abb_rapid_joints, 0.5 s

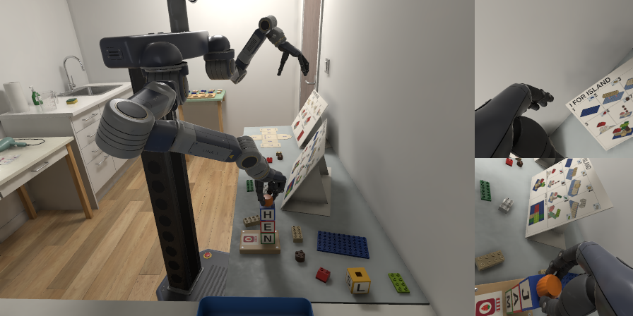R joints 73 84 -122 112 97 -31 -39, 363 -183 186, 0 0 -100, 40 92 0, 27, tips 16 24 124, 24 67 126, 6 67 125, -10 43 56, -22 42 51. L joints 93 80 -43 113 88 -101 13, 355 401 481, 0 0 -100, -100 0 0, 96, tips 15 12 123, 21 -106 124, 4 -106 125, -13 -107 122, -28 -104 102. Torso joints 680. Base. Camera 528 -925 688, -30 86 -42, 95 30 -6
T_ROB_R: MoveAbsJ [72.7,84.3,-121.5,112.0,96.5,-30.7,-38.9], vmax, fine, tool0;
T_ROB_R: g_MoveTo 27.5;
T_ROB_R: Set_thumb [15.6,24.5,124.3];
T_ROB_R: Set_index [24.3,67.2,125.6];
T_ROB_R: Set_middle [6.3,66.8,125.0];
T_ROB_R: Set_ring [-9.6,42.7,55.9];
T_ROB_R: Set_little [-21.9,41.5,51.2];
T_ROB_L: MoveAbsJ [93.2,79.7,-43.2,112.5,87.8,-101.3,13.0], vmax, fine, tool0;
T_ROB_L: g_MoveTo 96.0;
T_ROB_L: Set_thumb [15.1,12.1,123.1];
T_ROB_L: Set_index [21.1,-105.7,124.2];
T_ROB_L: Set_middle [4.0,-106.2,125.3];
T_ROB_L: Set_ring [-12.5,-106.9,121.6];
T_ROB_L: Set_little [-28.1,-104.4,102.2];
Set_torso [679.7];
Set_base [0.0,0.0,0.0];

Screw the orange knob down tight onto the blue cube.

T_ROB_R: MoveAbsJ [72.7,84.0,-121.1,111.5,97.7,-32.0,-41.1], vmax, fine, tool0;
T_ROB_R: g_MoveTo 33.2;
T_ROB_R: Set_thumb [15.6,20.8,124.4];
T_ROB_R: Set_index [24.6,70.9,125.6];
T_ROB_R: Set_middle [6.3,70.5,125.1];
T_ROB_R: Set_ring [-9.7,42.3,56.0];
T_ROB_R: Set_little [-21.5,41.3,51.6];
T_ROB_L: MoveAbsJ [93.2,79.7,-43.1,112.6,87.9,-101.3,13.1], vmax, fine, tool0;
Set_base [-0.1,-0.2,0.0];
